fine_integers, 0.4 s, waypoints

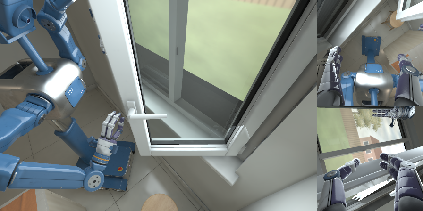R 529 -243 1330, 27 89 37, -6 -37 93, 45, tips 0 -32 145, 12 30 147, -12 30 147. L 450 49 1516, 0 0 -100, 1 -100 0, 126, tips 0 75 145, 12 -74 147, -12 -74 147. Camera 751 -593 1794, -10 67 -73, 99 9 -5
52928,-24264,132987,2788,16326,24311,4534,0,-3221,14504,1152,3007,14660,-1152,3040,14696,45030,4888,151597,31396,104,-26,12610,0,7515,14544,1152,-7409,14653,-1151,-7409,14653

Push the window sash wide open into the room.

55310,-11846,130571,7114,15301,22643,4546,0,-3200,14501,1152,3041,14666,-1151,3030,14702,45062,4970,151595,31388,100,-21,12610,0,7515,14544,1152,-7409,14653,-1151,-7409,14653
